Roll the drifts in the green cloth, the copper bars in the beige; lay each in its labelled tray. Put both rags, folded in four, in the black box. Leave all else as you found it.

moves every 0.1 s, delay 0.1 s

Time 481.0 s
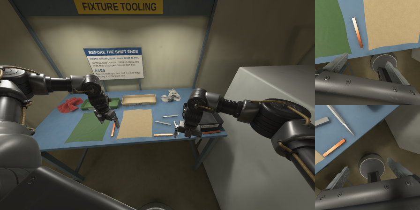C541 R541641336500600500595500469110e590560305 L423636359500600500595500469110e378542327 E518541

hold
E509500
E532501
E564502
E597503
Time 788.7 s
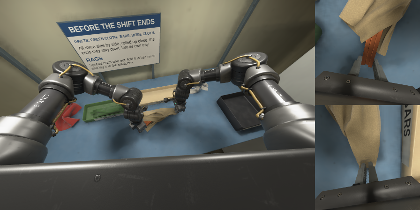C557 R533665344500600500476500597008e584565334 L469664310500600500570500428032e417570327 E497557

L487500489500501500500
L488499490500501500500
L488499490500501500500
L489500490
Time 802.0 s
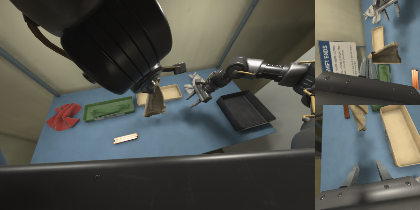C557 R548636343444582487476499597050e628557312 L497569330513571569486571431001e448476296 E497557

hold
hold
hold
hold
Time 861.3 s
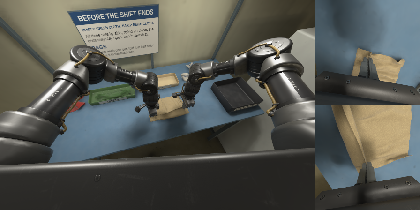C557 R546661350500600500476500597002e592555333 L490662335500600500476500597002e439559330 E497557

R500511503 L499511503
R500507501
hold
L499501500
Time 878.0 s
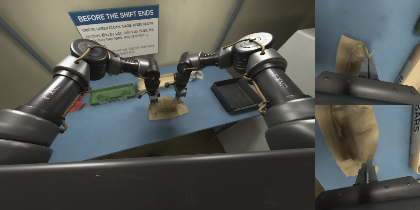C557 R535651362500600500476500597007e581548336 L492652350500600500476500597002e442551330 E497557

R504486481e513490497 L504486481
R505492482 L505492481
R505495481 L505495481
R505495481 L505495481
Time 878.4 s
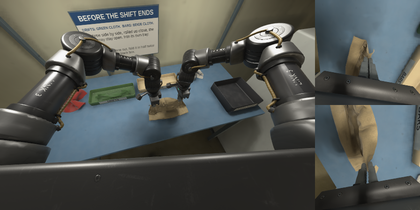C557 R537645353500600500476500597007e586544334 L494645342500600500476500597002e441548330 E497557

R505494481 L505494480e502494500
R504495480 L505495480e503494500
R505500476 L505500477
R507506473 L506506474
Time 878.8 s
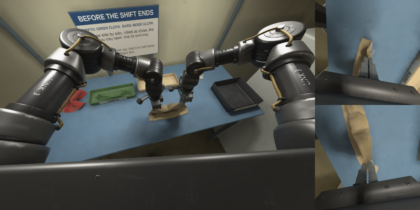C557 R539643345500600500476499597007e591543333 L496644334500600500476500597002e442547330 E497557

R507509472 L507509472
R507510473 L507510472
R506513477 L506512476
R504516481 L505516481
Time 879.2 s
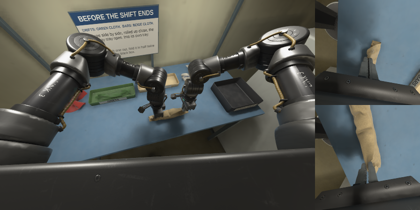C557 R542647334500600500476500597007e594547332 L499647322500600500476500597002e446551330 E497557

R504518484 L504518484
R504518485 L503518486
R503515489 L502515489
R501513493 L502513493
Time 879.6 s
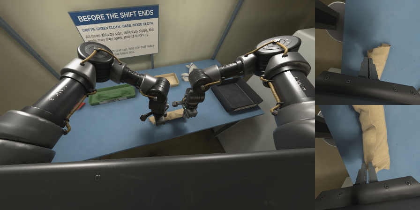C557 R544654327500600500476500597007e595554332 L501654316500600500476500597002e449557329 E497557

R501511496 L501511495
R501511496 L501511496
R501511496e497506500 L501511496
R501511496 L501511496
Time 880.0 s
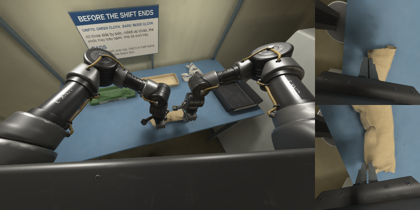C557 R544659325500600500476500597007e595557332 L501659314500600500476500597002e450561328 E497557

R501510496 L501510497
R500509497 L500509498
R500508499 L500509498
R500508499 L500508499
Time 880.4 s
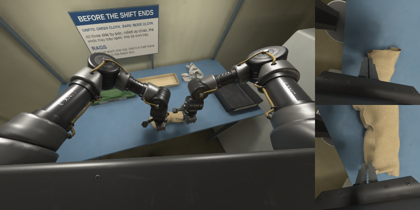C557 R544663324500600500476500597007e595560331 L501663313500600500476500597002e451564328 E497557

L500505499
R500502499
hold
hold
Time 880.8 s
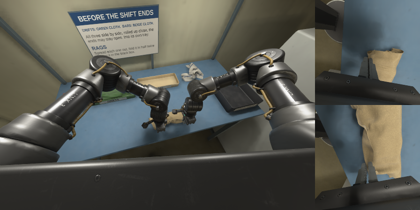C557 R544665323500600500476500597007e595561331 L501665312500600500476500597002e451565327 E497557

hold
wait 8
R500501499500500500503 L500501499500500500510
R501501498500500500511 L501501498500500500514
R501501498
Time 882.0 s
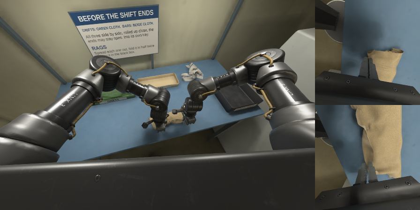C557 R544665323500600500476500597016e595561331 L501665312500600500476500597002e451566327 E497557

R500501498 L500501498500500500515
R501501496 L500501496
R501500493 L501501494
R502500492 L502500492
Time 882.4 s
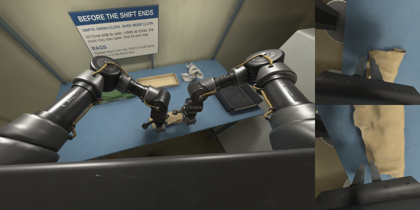C557 R545665322500600500476500597018e595562331 L502665311500600500476500597017e452566327 E497557

R502500491 L502500492
R502501492 L502500493
R502500493500500500504 L501499494500499500505
R502495497 L498495497500493500500
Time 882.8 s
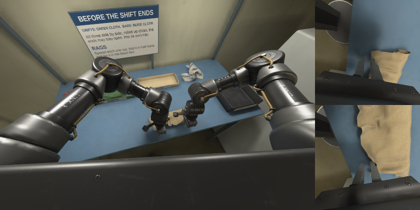C557 R546665319500600500476500597018e596563331 L503665308500600500476500597017e453566327 E497557

R502491502500500500508 L495490501500487500508
R501488506 L493487503500485500500
R501488506500500499504 L492487503500485500505
R501488505 L492487504500484500500
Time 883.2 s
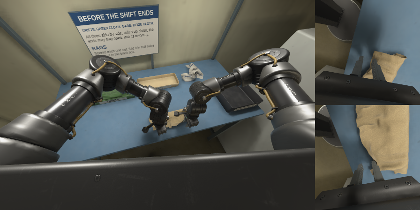C557 R546661320500600500476500597030e597559331 L500661308500600500459500591030e450564328 E497557

R500489505500500500500 L492487504500484500500
R499493506 L494490505500483500500
R499497506500500501505 L496495504500483500504
R498498506 L496497506500482500500e495497501
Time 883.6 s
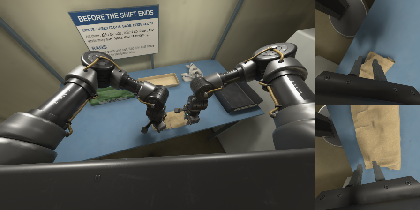C557 R546657322500600500476500597035e598556331 L498656310500600500438500578034e446562329 E497557

R498498506 L495497506500482500500e495496501
R498498507500500501500 L495497506500481500500e495490502
R498499506500500501504 L496496505500481500504e498486502
R498499506 L496496505500482500500e498491501
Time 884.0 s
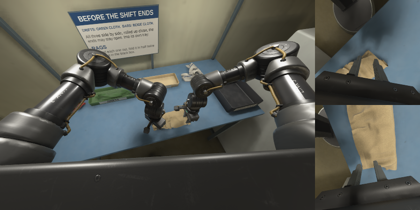C557 R546656325499600500476500597039e598555331 L496654312500600500419500559038e444558329 E497557

R498498506500500501500 L496497505500482500503e494496501
R497498506 L496497506500482500500
R497499506500500501504 L495497506500482500500
R497498506 L495496506500482500500
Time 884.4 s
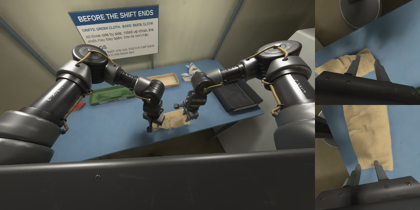C557 R545656327498600500476499597043e598554331 L494653315500600501406500535041e442557330 E497557

R498498506 L496497505500483500500
L498498503500489500500
L499500501500496500503
L500500500500500500500
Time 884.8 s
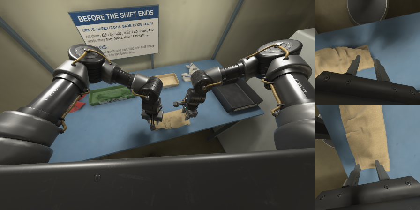C557 R544655329497600500476499597043e598554331 L493652316500600500401500516041e440557330 E497557

hold
hold
hold
R499500503499500501503 L498499502500493500500
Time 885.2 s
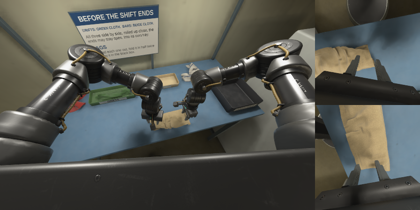C557 R544655329497600500476499597043e598554331 L493651316500600500401500516044e440557330 E497557

R498499505499500501505e498495501 L497497504500485500503
R498498506e498495501 L496497506500481500500e495493501
R497498506e499496500 L496497506500481500500e498485502
R497498506500500501500 L495496506500482500500
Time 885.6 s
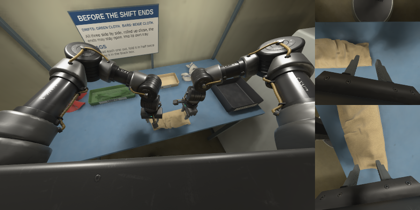C557 R543654332496600499476500597048e597552331 L491650319500600500400500491047e438554330 E497557

R498499505500500501503 L496497505500482500503
R497499504 L500499505500482499500
R496500503500500501500 L504501504499481499500
R496500502 L505502504499481499500
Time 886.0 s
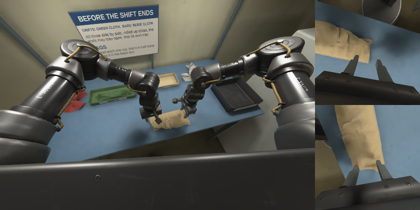C557 R542653333495600499476500597051e597552331 L491649321501600500407501464050e437554330 E497557

R496500502 L506502504499481499500
R496500502 L506502504499481499500
R496500502500500501500 L505502504499481499500
R496499502 L505502504500481498500
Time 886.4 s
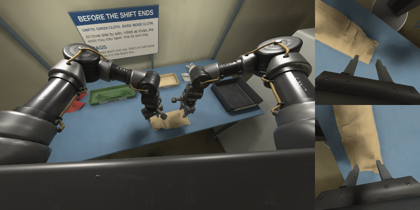C557 R540653334494600499476499597051e596552332 L493650323503600499420501440050e437557330 E497557

R496499502499500501503 L506502504500481498503
R496500502 L506502504499481499500
R496500501 L505502504499481499500
R496500502 L505502504499481499500e501501500
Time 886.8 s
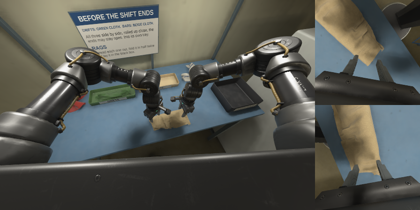C557 R538653335493600498476500597054e595552332 L496651324505600499440502420053e436560330 E497557

R496500502500500501500 L505502504500481499500e501501500
R496500502 L506501505500481499500
R496500502 L506501504499481498500
R496500502 L505502504499481498500
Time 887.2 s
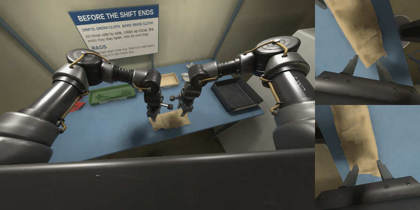C557 R537652336492600498476500597054e594552332 L498651326507600500466502406053e437561330 E497557

R496500502500500501500 L504503505499481499500
R496499502 L505502505499482499500
R496500501 L506501504500481499503e504499500
R496500501 L506502504500481499500e503498500
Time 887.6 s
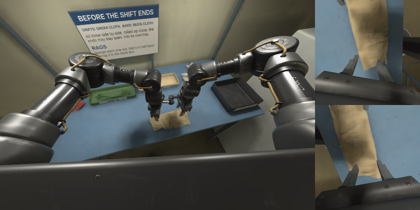C557 R535652337491600498476500597054e593552332 L500652328509600501493501400053e438563329 E497557

R496500502500500501503 L506502505499481499500
R496499502 L505502505499481498500
R497500502 L505502504500483498500
R498500501 L503502502500489499500
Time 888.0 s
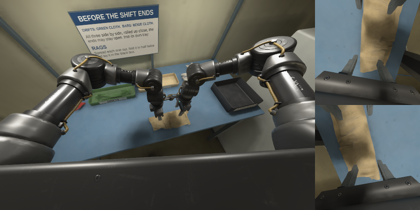C557 R534652338490600498476500597057e592552333 L503652330510599503521500402056e438565329 E497557

L501501500500496500500
hold
hold
L500500500
hold
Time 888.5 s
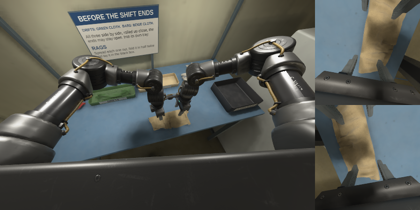C557 R533652338490600498476500597057e592552333 L503653330510599503524500403056e439565329 E497557

hold
R499506501 L501505501
R498511501 L502511502
R497514501500500499500 L502514502500500501500
R497514502 L502513502
